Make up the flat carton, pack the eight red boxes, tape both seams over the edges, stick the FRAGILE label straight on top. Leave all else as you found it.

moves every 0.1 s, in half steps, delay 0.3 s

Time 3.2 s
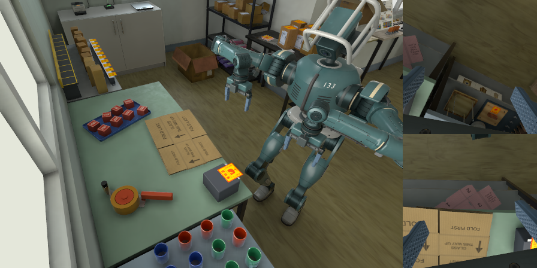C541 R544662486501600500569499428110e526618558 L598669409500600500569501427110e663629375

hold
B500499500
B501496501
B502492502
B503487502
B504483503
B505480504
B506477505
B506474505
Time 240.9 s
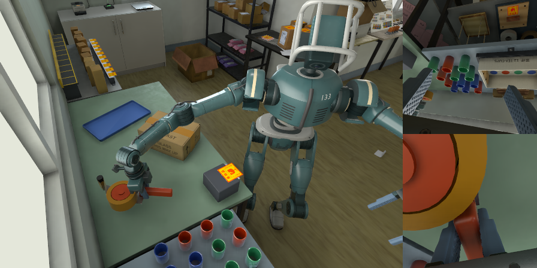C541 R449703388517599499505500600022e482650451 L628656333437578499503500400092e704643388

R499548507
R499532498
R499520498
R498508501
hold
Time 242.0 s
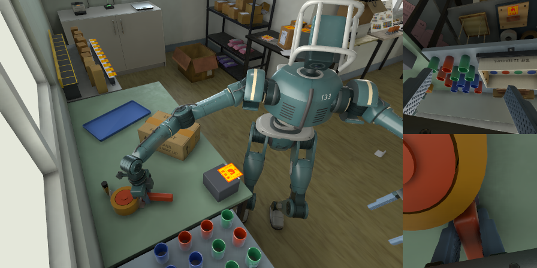C541 R448718392518598499505500600025e483655453 L628656333437578499503500400092e704643388

hold
hold
hold
R496476500 L472494535487510501460
R491454500 L444490568478520504460
R492444502 L432492576474522506460
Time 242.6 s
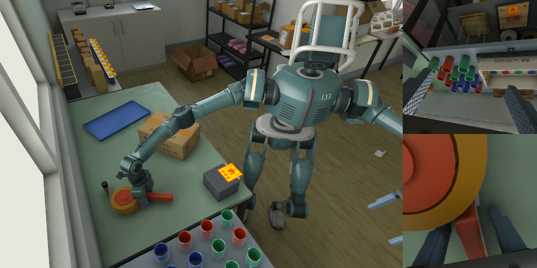C541 R448718392517599499505500600050e483656453 L628656333437578499503500400092e704643388

R496446500 L430496568473522508460e501508502
R502446495 L427500561473524508460e491504495
R510446493e493476503 L426502554473522508467e483512492
R517450490 L425506548472520511500e478516490
R522452490 L424508545470518512500e473520490
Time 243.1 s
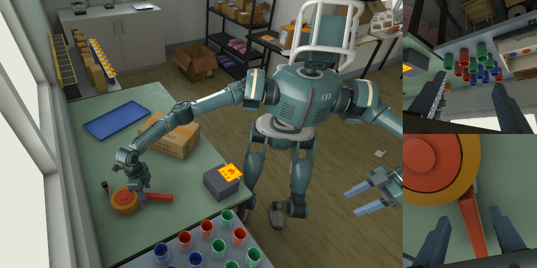C541 R447706392517599499505500600050e482651454 L612655350433574494485478403054e706645389

R527454487 L426512541470516512500e471520489
R530454488 L426516541470516512500
R532458487 L430518539468514513500
R533458487 L431520541467512513500
R535460486 L436524543467510513500
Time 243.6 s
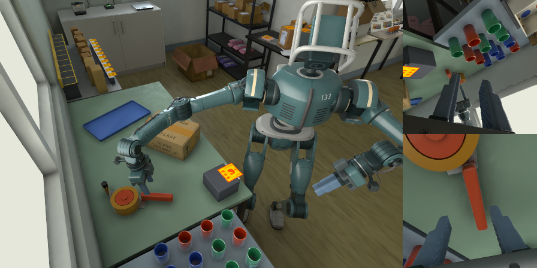C541 R453691389517599499505500600050e480646455 L589658363424564486472448419025e698650386

R536462487 L441526548468508513500
R537462485 L445526552468506513500
R537462485 L449526557466506512500
R538462487 L454528561464504513500
R538462487 L459530568464502513500
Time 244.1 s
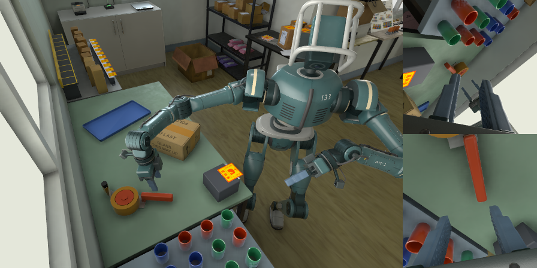C541 R462681386517599499505500600050e480644454 L573664374417550476472425440025e690658385

R538462487 L463528577466502512500
R539462484e503482488 L468528583465500510500
R537462485e502474490 L475528589465500510500
R536462487e502474490 L483530590467500509500
R536460487e504476489 L488540578474498506500
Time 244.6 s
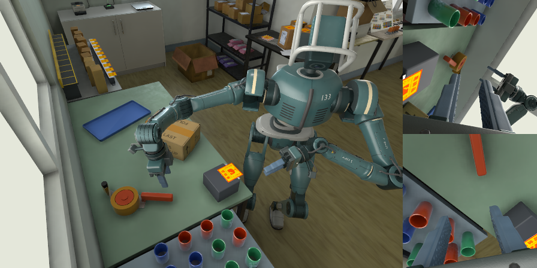C541 R473671382517599499504500600050e481643451 L561672392412532466478407469025e678675390

R532462487e503476488 L491546562480498505500
R518476492 L495532536488500503500
R505492497 L501510511
hold
hold
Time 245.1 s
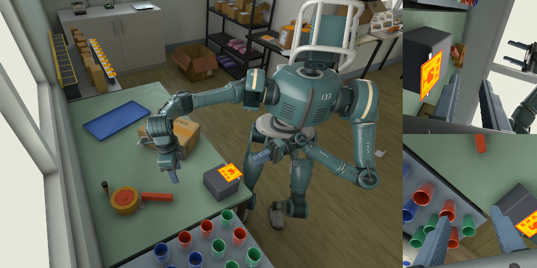C541 R482660379517599499504500600050e482635448 L556683413411518459484402492025e670693404

hold
L499500498
hold
R498500501
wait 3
L490524507499508507500
L479548516497518512500
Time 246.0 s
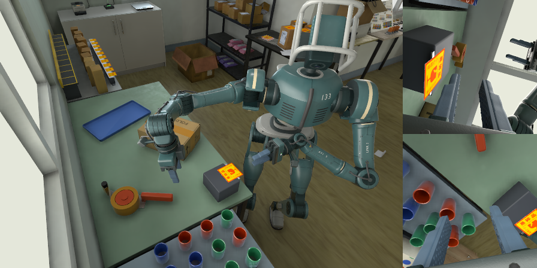C541 R482660379517599499504500600050e482635448 L556683414410518459484402493025e670694405

L479556521496522515500
L480556523496522515500
L480556523496522515500
L477554522495522513500
L472538511497514508500
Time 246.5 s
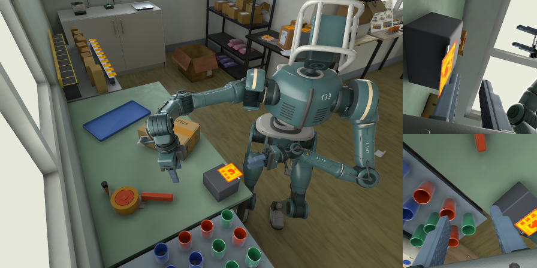C541 R482660379517599499504500600050e482635448 L552694417404507472494400497025e675698411

L463516502
L458502495
L459498493
L476500496
L493500499
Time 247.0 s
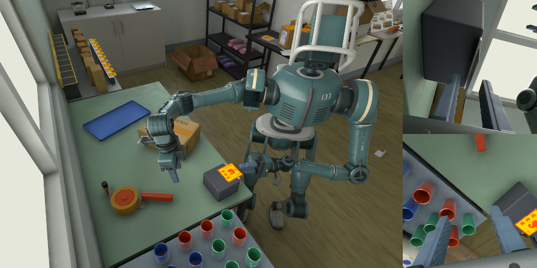C541 R482660379517599499504500600050e482635448 L543703419402500482500400500025e670704419

L500500500
L500500500500500500475
hold
hold
hold
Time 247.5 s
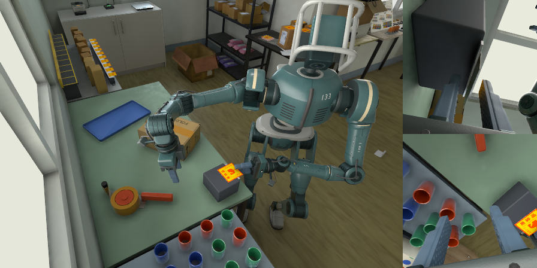C541 R482660379517599499504500600050e482635448 L540703419402500482500400500024e667704418

hold
hold
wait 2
L497492499
L494480496
L490468493
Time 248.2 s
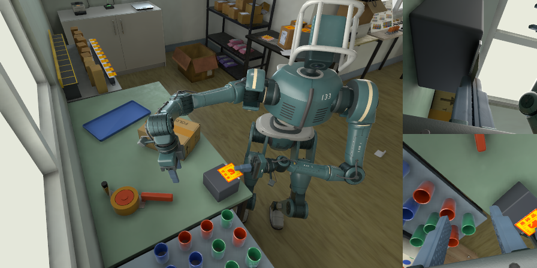C541 R482660379517599499504500600050e482635448 L540702419402500482500400501000e667703418

L488460493
L491460495
L495456498
L498454501
L501460502
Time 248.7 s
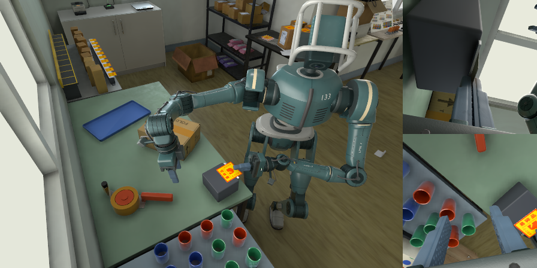C541 R482660379517599500504500600050e482635448 L538699417402502482498400500000e664699411

L503482501e500498496
L501502497
L499506498
L500504500
L504498498
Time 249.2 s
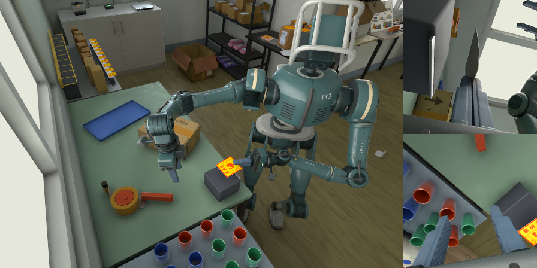C541 R482660379517599499504500600050e482635448 L537691417402500482500400500000e663696407

L522474490500498500500
L538448478501494497500
L535440453505488496500
L521444426506484495500
L516450411506480495500
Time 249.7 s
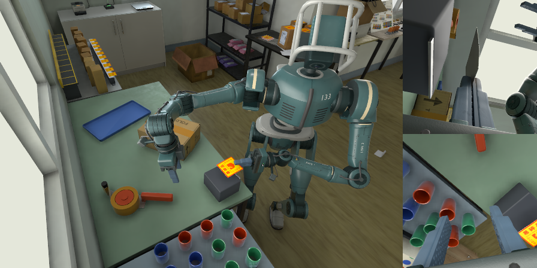C541 R482660379517599499504500600050e482635448 L539689416402500482500400500000e664696406

L517456408505478496500
L518462406506474495500e505458469
L519470403506472495500e502462472
L519476403507470497500e500472480
L517484410507470497500e495484489
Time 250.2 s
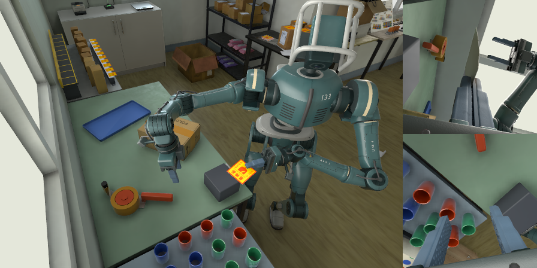C541 R482660379517599499504500600050e482635448 L547673394407506464496400494000e668681392

L510490447504480498500
L503498483
hold
hold
hold
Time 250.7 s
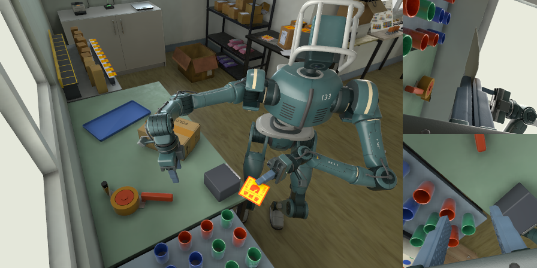C541 R482660379517599499504500600050e482635448 L551668374417511445495401488000e668677390

hold
hold
L499500503
hold
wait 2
B499499499
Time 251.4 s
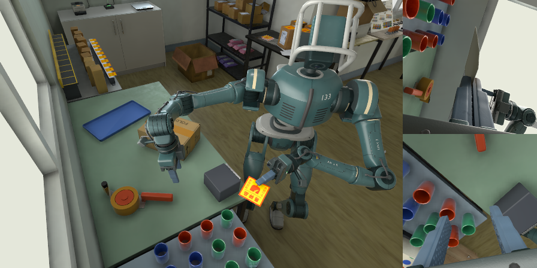C541 R482660379517599499504500600050e482635448 L551668374418511444495401488000e668677390

B496496496
B492492492
B488488488
B484484484
B480481481
B477477477
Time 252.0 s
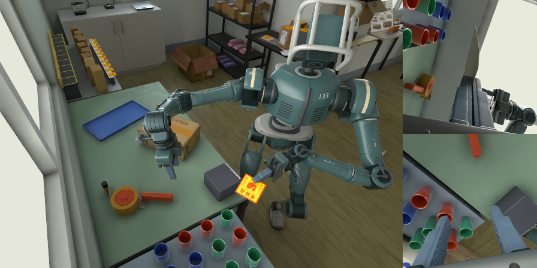C541 R477660386517599499507500600050e479635454 L547668379416511446495401488000e663677392

B474474474
B471472471
B468470469
B466467466
B464465465
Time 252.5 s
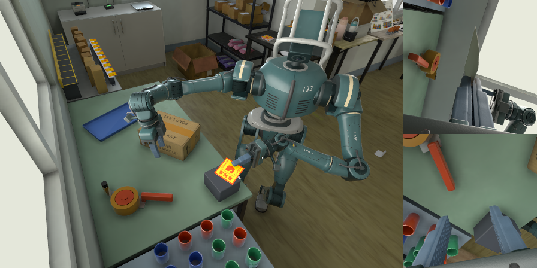C541 R459660414517599498516500599050e467635482 L528668401412511454494401488000e645677404

B463465464
B462464462
B462464462
B462464462
B463465464
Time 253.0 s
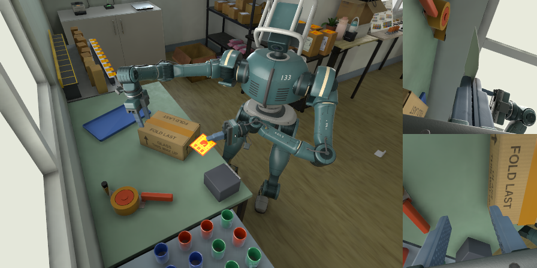C541 R440660454516599495528500596050e457635516 L506668433407511465493401489000e626677419

B464465465
B465467466
B467469467
B470471470
B473473473
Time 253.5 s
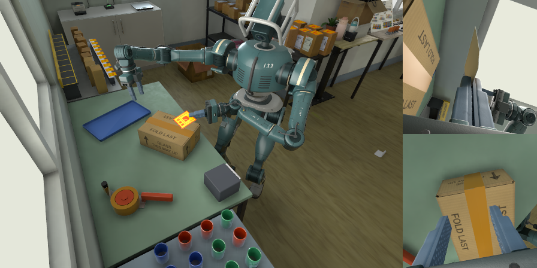C541 R424660503516599493541500591050e449635563 L487668473403511479491401491000e603677442

L499500498 B476476476
B479479479
B482483482
B486487486
B491491491
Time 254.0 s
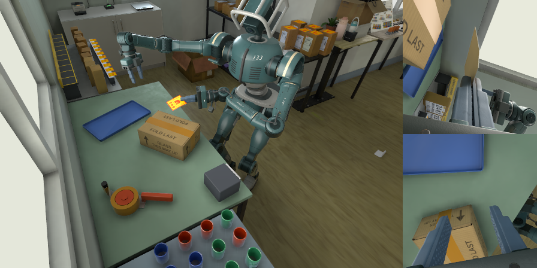C541 R416660545515599491551500586050e448635605 L475668507401511490490401492000e585677466

B495494495
hold
hold
hold
hold
